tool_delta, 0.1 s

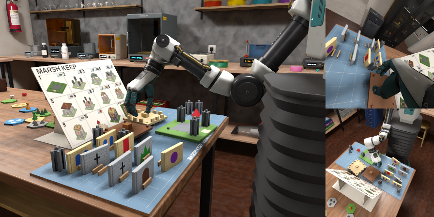R -74 240 818, 1 100 -1, -80 0 -61, 37, tips 15 21 124, 24 73 125, 6 73 125, -10 40 66, -21 39 60. Base. Camera 357, 0 27 96, 100 0 0

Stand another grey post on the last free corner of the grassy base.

R505528500500499482501t500500500i500500500m500499500r500500499l499500500 B500500500
